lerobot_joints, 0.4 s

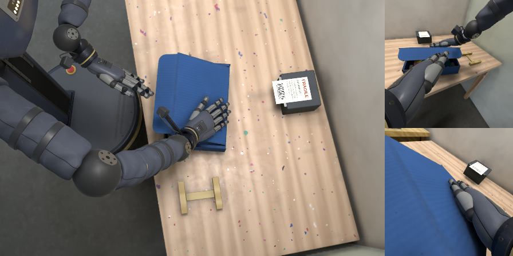R joints 80 32 -141 74 44 13 71, 535 -159 59, -17 28 -95, 82 58 2, 31, tips 56 104 74, 27 144 96, 4 155 100, -18 146 96, -40 123 86. L joints 22 16 -91 114 -27 -68 120, 298 -145 153, 8 -68 -73, -100 -9 -3, 29, tips 55 -104 74, 26 -143 97, 4 -153 102, -17 -142 102, -40 -124 84. Torso joints 860. Base. Camera 535 -454 1266, -1 21 -98, 100 6 1
{"right_j1.pos": 79.6, "right_j2.pos": 31.5, "right_j3.pos": -141.1, "right_j4.pos": 73.9, "right_j5.pos": 44.0, "right_j6.pos": 13.1, "right_j7.pos": 70.8, "right_grip.pos": 32, "right_thumb_x.pos": 55.8, "right_thumb_y.pos": 103.6, "right_thumb_z.pos": 74.5, "right_index_x.pos": 26.8, "right_index_y.pos": 144.3, "right_index_z.pos": 95.6, "right_middle_x.pos": 4.3, "right_middle_y.pos": 154.6, "right_middle_z.pos": 100.2, "right_ring_x.pos": -17.8, "right_ring_y.pos": 145.8, "right_ring_z.pos": 96.4, "right_little_x.pos": -39.9, "right_little_y.pos": 122.7, "right_little_z.pos": 85.6, "left_j1.pos": 22.2, "left_j2.pos": 16.4, "left_j3.pos": -91.1, "left_j4.pos": 114.4, "left_j5.pos": -26.7, "left_j6.pos": -68.1, "left_j7.pos": 120.4, "left_grip.pos": 31, "left_thumb_x.pos": 55.1, "left_thumb_y.pos": -103.9, "left_thumb_z.pos": 74.2, "left_index_x.pos": 26.5, "left_index_y.pos": -143.3, "left_index_z.pos": 96.9, "left_middle_x.pos": 4.1, "left_middle_y.pos": -153.2, "left_middle_z.pos": 101.9, "left_ring_x.pos": -17.5, "left_ring_y.pos": -141.7, "left_ring_z.pos": 101.6, "left_little_x.pos": -40.1, "left_little_y.pos": -124.4, "left_little_z.pos": 83.7, "t1.pos": 860.1, "forward.pos": 0.0, "left.pos": 0.0, "turn_left.pos": 0.0}

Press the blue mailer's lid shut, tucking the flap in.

{"right_j1.pos": 80.0, "right_j2.pos": 30.0, "right_j3.pos": -143.8, "right_j4.pos": 73.3, "right_j5.pos": 44.1, "right_j6.pos": 13.9, "right_j7.pos": 73.1, "right_grip.pos": 16, "right_thumb_x.pos": 56.4, "right_thumb_y.pos": 102.7, "right_thumb_z.pos": 74.5, "right_index_x.pos": 26.8, "right_index_y.pos": 140.3, "right_index_z.pos": 100.6, "right_middle_x.pos": 3.3, "right_middle_y.pos": 149.6, "right_middle_z.pos": 105.2, "right_ring_x.pos": -17.9, "right_ring_y.pos": 140.2, "right_ring_z.pos": 102.3, "right_little_x.pos": -42.1, "right_little_y.pos": 126.0, "right_little_z.pos": 79.2, "left_j1.pos": 23.1, "left_j2.pos": 15.8, "left_j3.pos": -90.5, "left_j4.pos": 113.6, "left_j5.pos": -25.1, "left_j6.pos": -68.5, "left_j7.pos": 119.3, "left_grip.pos": 30, "left_thumb_x.pos": 55.1, "left_thumb_y.pos": -103.9, "left_thumb_z.pos": 74.2, "left_index_x.pos": 26.4, "left_index_y.pos": -143.4, "left_index_z.pos": 96.9, "left_middle_x.pos": 3.9, "left_middle_y.pos": -153.2, "left_middle_z.pos": 102.3, "left_ring_x.pos": -17.9, "left_ring_y.pos": -144.8, "left_ring_z.pos": 97.5, "left_little_x.pos": -40.0, "left_little_y.pos": -124.6, "left_little_z.pos": 83.7, "t1.pos": 859.8, "forward.pos": 0.0, "left.pos": 0.0, "turn_left.pos": 0.0}
